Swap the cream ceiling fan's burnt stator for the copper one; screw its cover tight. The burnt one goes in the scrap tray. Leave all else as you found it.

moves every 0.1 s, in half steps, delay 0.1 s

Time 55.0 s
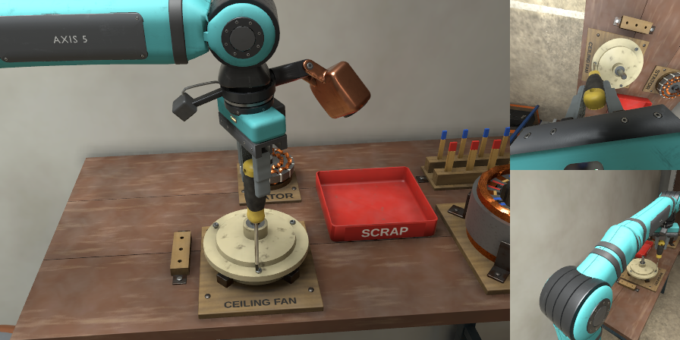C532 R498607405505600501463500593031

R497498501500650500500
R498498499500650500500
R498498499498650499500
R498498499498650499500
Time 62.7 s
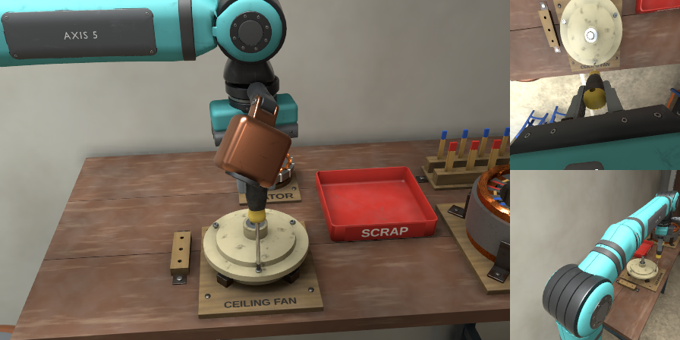C532 R498607405502600495596500528031

R496500500500348500500
R496500500502350501500
R496500500501350503500
R497500501501350503500
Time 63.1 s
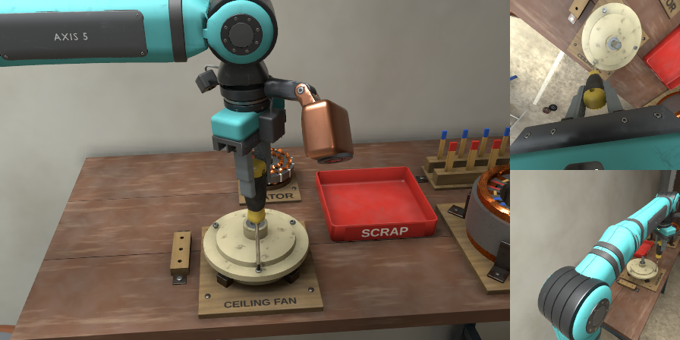C532 R498607405506600498545500589031

R496500500499348502500
R496500500501348503500
R496500500501348503500
R496500500501350503500
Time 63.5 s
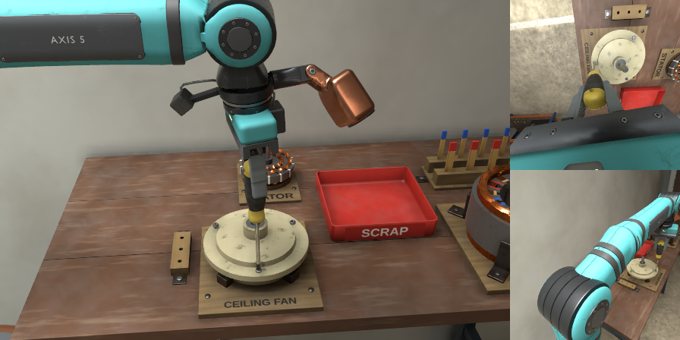C532 R498607405506600502466500594031

R496500500499350502500
R496500500499350502500
R497500498498350503500
R497500498498348503500
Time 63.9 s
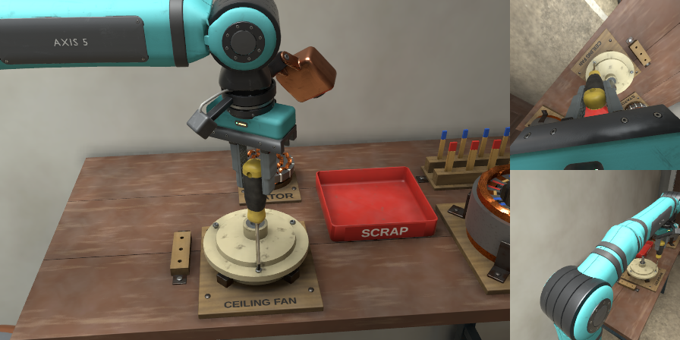C532 R498607405503600505408501539031

R495500497499348502500
R495500497499348502500
R495500497499352502500
R497500498498386503500
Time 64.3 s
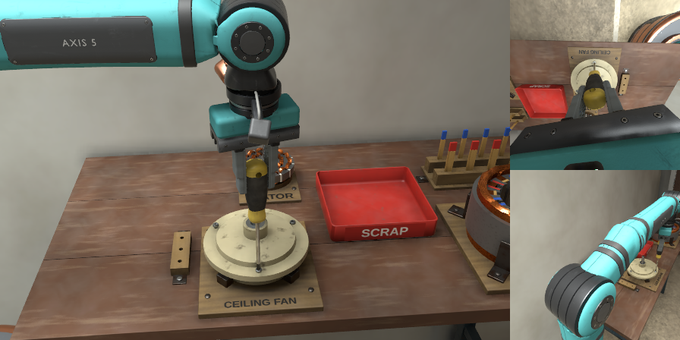C532 R498607405499600505408501460031

R498500499498430503500
hold
R497500498
hold
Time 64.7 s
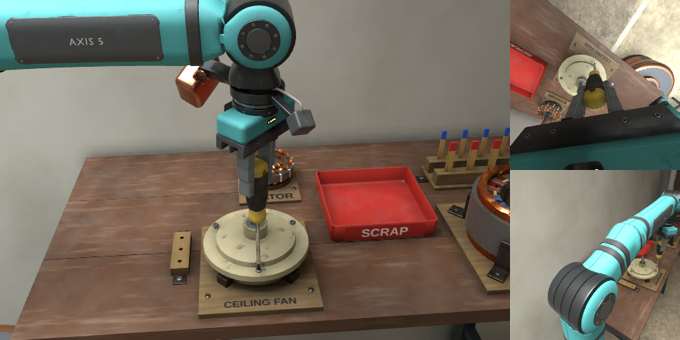C532 R498607405496600504439500421031

hold
R497496498
R497492498499508502500
R497492498499546502500
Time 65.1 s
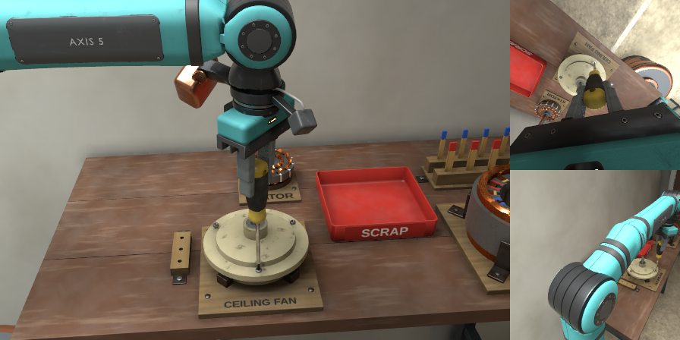C532 R498607405496600504440501420031

R497492498497590501500
R497494498497626501500
R498496499498642499500
R498498499501648498500
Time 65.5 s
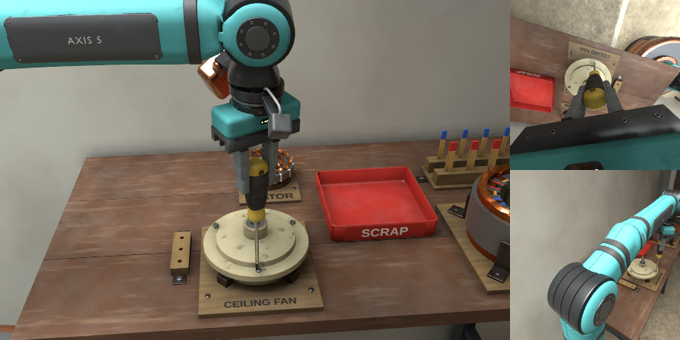C532 R498606405497600504410499456031

R498498499501650498500
R498498499501650498500
R497498501500650500500
R497498501500650500500
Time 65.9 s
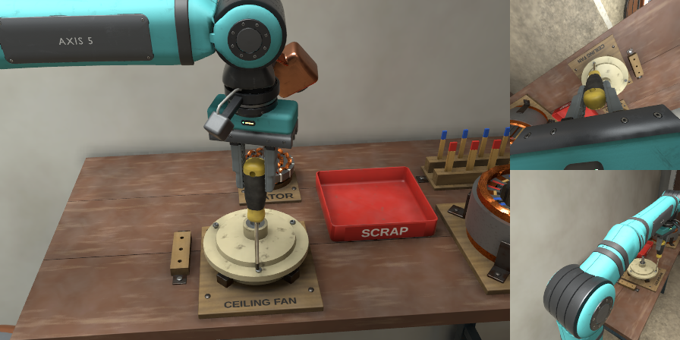C532 R498606405501600505406500534031

R497498501500650500500
R497498501500650500500
R497498501500650500500
R497498501500650500500
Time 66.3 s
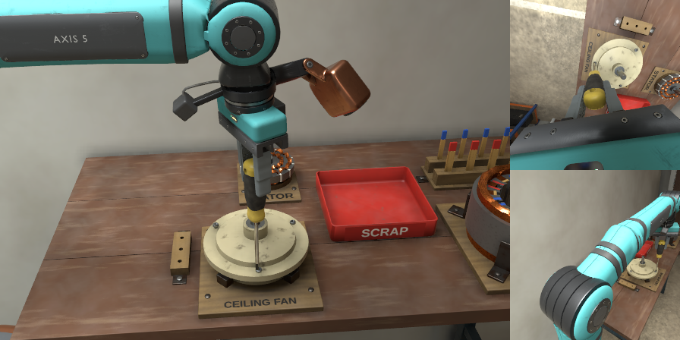C532 R498606405504600502461500592031

R497498501501650498500
R496498502501650498500
R497498501500650500500
R496496500499650502500
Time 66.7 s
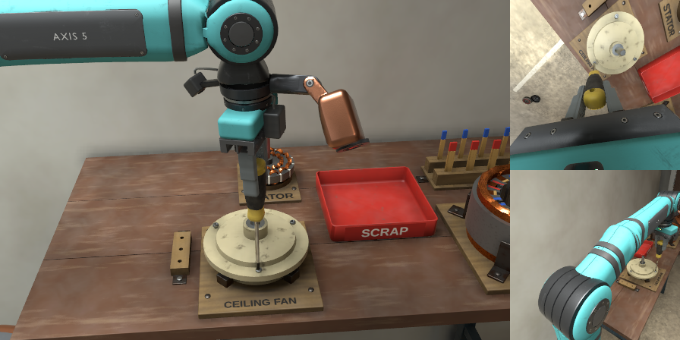C532 R498606405505600498540499591031

R497496498499650502500
R496496500500650500500
R496496500498650499500
R497496501498650499500
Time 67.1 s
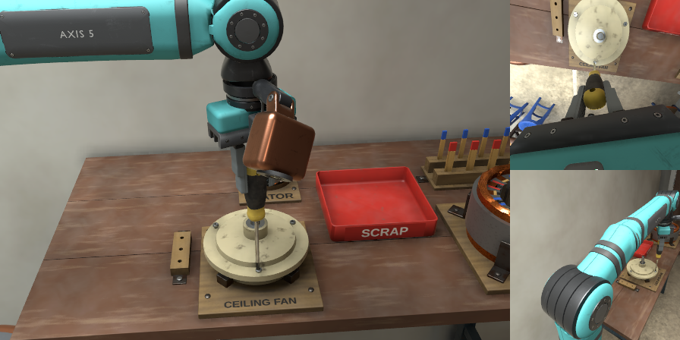C532 R498606405502600495594500533031

R498498499499650502500
R498502499500650500500
R498504499500644500500
R498504499500576500500
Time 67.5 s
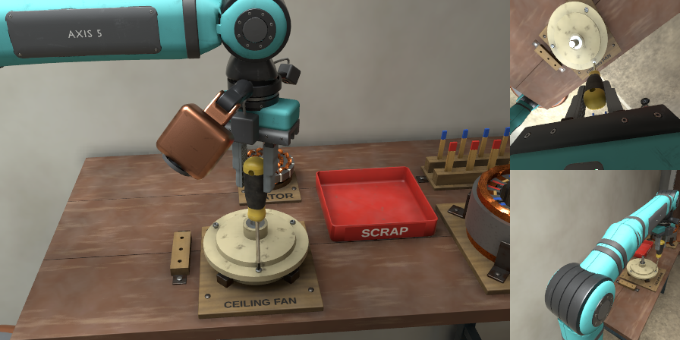C532 R498606405498600495589499454031

R498502499500488500500
R498502499500408500500
R498500499500368500500
R498500499500354500500
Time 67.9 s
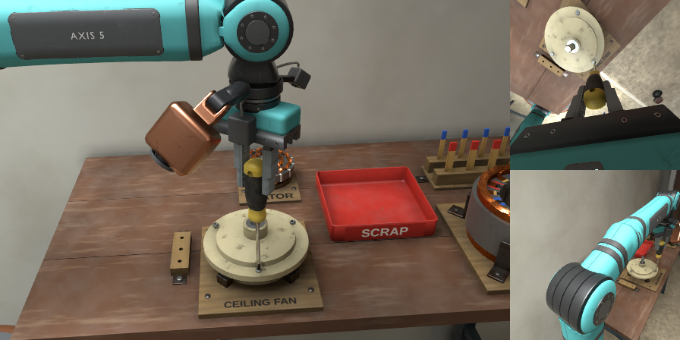C532 R498607405498600495590500456031

R498500499500350500500
R497500501500348500500
R496500500500348500500
R496500500500348500500
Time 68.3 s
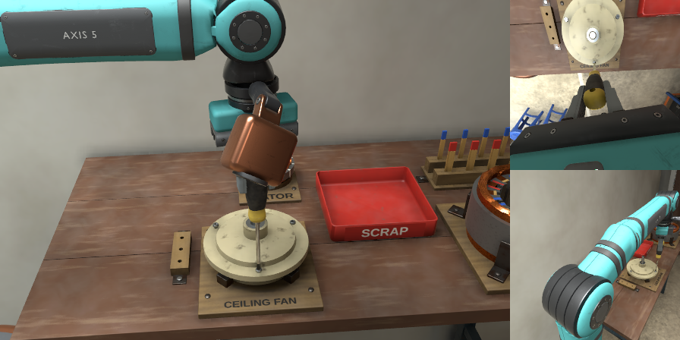C532 R498607405502600495594500534031

R496500500500348500500
R496500500501348503500
R497500501501348503500
R496500500501350503500
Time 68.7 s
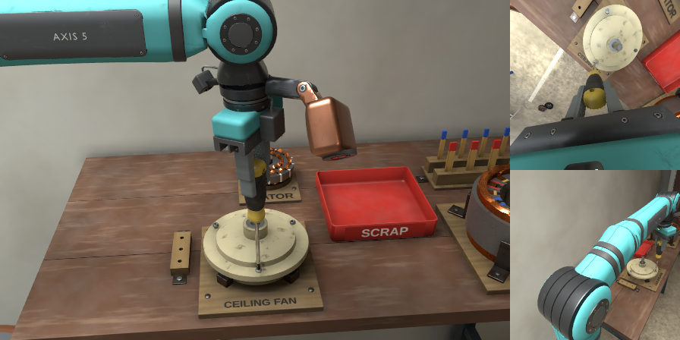C532 R498607405506600498539500592031

R496500500501350503500
R496500500501350503500
R496500500501348503500
R496500500501348503500
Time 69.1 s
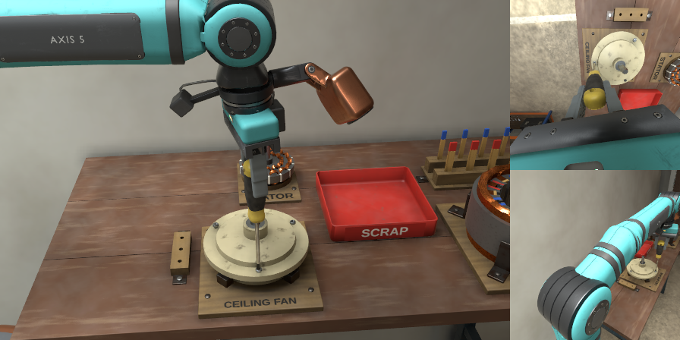C532 R498607405506600502461500592031

R496500500501348503500
R496500500499348502500
R497500498498348503500
R495500497499348502500
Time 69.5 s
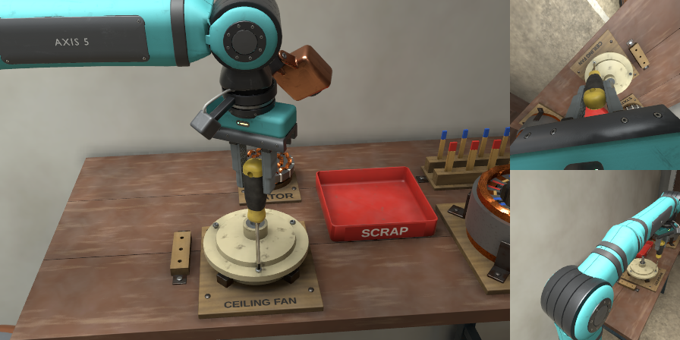C532 R498607406503600505406501534031

R495500497499348502500
R495500497499350502500
R497500498499350502500
R497498498498378503500
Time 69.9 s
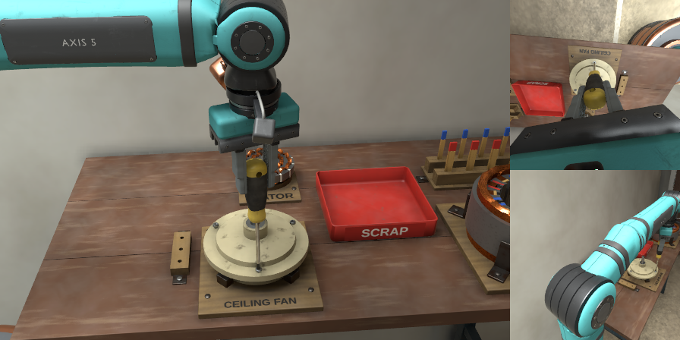C532 R498607405499600505411501455031

R497494498498420503500
R497492498499490502500
R497492498497560501500
R497492498497610501500
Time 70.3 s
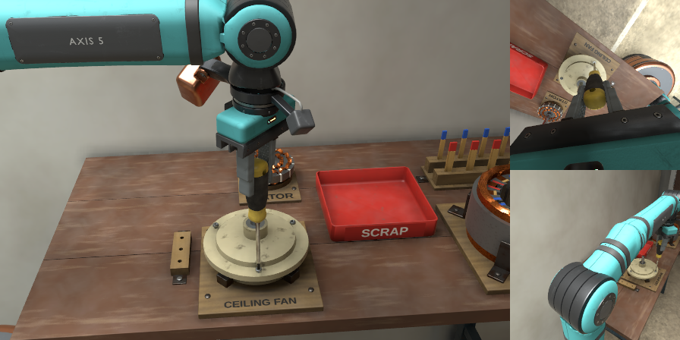C532 R498606405496600504434501425031

R498496499499638502500
R498498499500646500500
R498498499501648498500
R498498499499650497500
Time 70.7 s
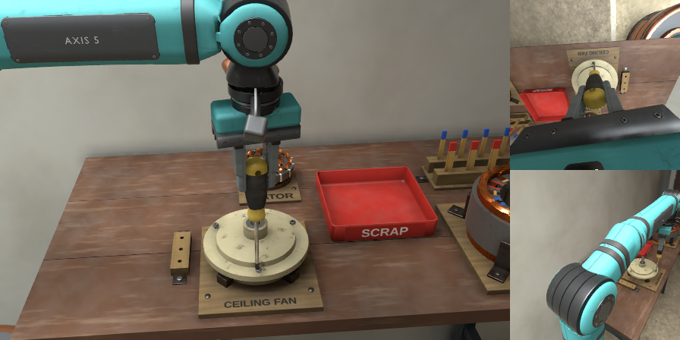C532 R498606405498600505401499486031

R497496501501650498500
R498498499500650500500
R497498501500650500500
R497498501500650500500
